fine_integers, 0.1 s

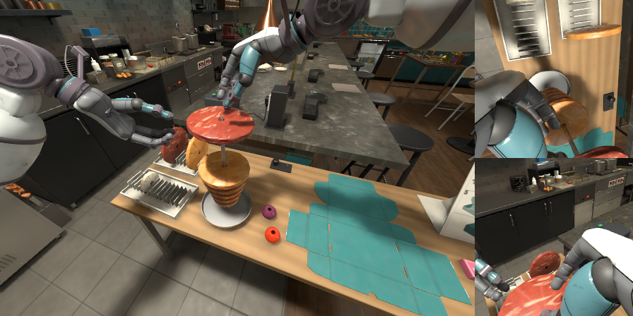R 616 78 468, -25 52 -82, 90 43 0, 19, tips 22 30 153, 23 84 154, 9 54 92. L 589 235 399, 20 -96 -19, -7 -20 98, 34, tips 21 -30 153, 29 -85 154, 6 -84 154. Base. Head 6 41. Camera 221 10 624, 75 8 -66, 10 -99 0
61625,7840,46840,-13903,-21883,-4307,1855,2187,3037,15295,2291,8424,15410,879,5439,9219,58854,23517,39874,17610,782,2316,3416,2143,-3017,15282,2939,-8513,15443,591,-8432,15421,0,0,0,1012,7204

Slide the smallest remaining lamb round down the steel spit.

61126,8791,44005,-13899,-21852,-4363,2271,2113,2799,15336,2226,8849,15466,876,5464,9318,60581,26198,37996,19166,390,3176,3265,2144,-3267,15233,2989,-8313,15394,588,-8370,15411,-7,-25,-6,1031,7199
